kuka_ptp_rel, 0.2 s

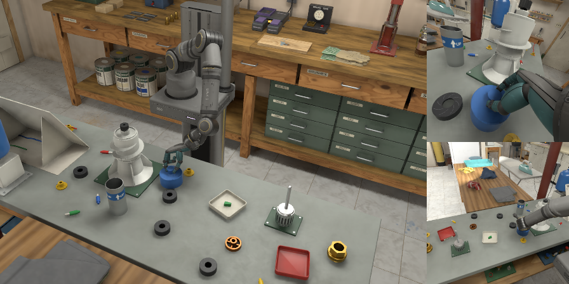R joints -64 48 -24 102 -39 47 173, 466 184 57, 50 4 -87, 7 -100 0, 8, tips 15 25 104, 14 53 105, 5 38 53. Torso joints 575. Base. Camera 1407 797 1014, -73 -34 -60, -44 90 2

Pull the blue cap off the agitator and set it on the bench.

PTP_REL {A1 -0.26, A2 0.24, A3 -0.33, A4 -0.12, A5 0.45, A6 -0.01, A7 -0.34}
GRIP(0.0)
